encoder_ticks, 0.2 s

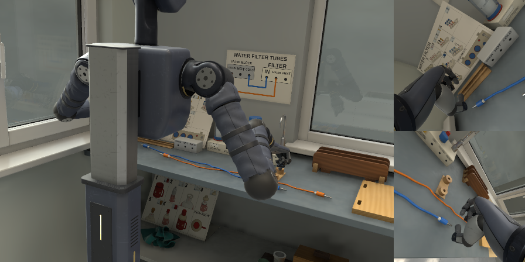R joints -15 35 -1 131 -2 -84 30, 399 -375 70, -2 -31 -95, 96 -26 7, 15, tips 17 26 106, 17 68 108, 6 44 74, -10 40 66, -22 39 59. L joints 22 49 -36 117 9 -69 33, 550 291 113, 26 31 -91, -96 18 -22, 15, tips 17 -26 106, 17 -68 107, 6 -44 74, -10 -40 66, -22 -39 60. Torso joints 715. Base. Camera -972 -686 585, 87 42 -26, 45 -89 5
1879,2449,2034,3541,2029,1090,2391,15,17,26,106,17,68,108,6,44,74,-10,40,66,-22,39,59,2294,2607,1637,3378,2150,1265,2427,15,17,-26,106,17,-68,107,6,-44,74,-10,-40,66,-22,-39,60,715,0,0,2048

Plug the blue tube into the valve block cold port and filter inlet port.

1925,2450,1942,3512,1937,1044,2361,15,17,26,106,17,67,107,6,44,74,-10,40,65,-21,39,59,2315,2578,1586,3333,2098,1222,2377,16,17,-25,107,17,-68,107,6,-44,74,-10,-40,66,-22,-39,59,715,0,0,2048
